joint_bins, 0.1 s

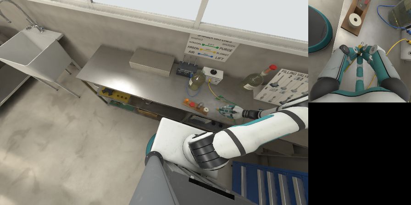R joints 49 62 91 -138 -63 134, 471 -247 66, 21 68 -71, 85 -48 -22, 13, tips 0 -14 147, 14 -5 146, 8 12 147, -8 13 147, -15 -5 147. Torso joints 806. Base. Camera -2 204 909, 38 13 -92, 33 -94 0

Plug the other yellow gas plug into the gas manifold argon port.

128 128 128 128 128 128 18 128 128 128 128 128 128 128 128 128 128 128 128 128 128 128 128 128 128 128
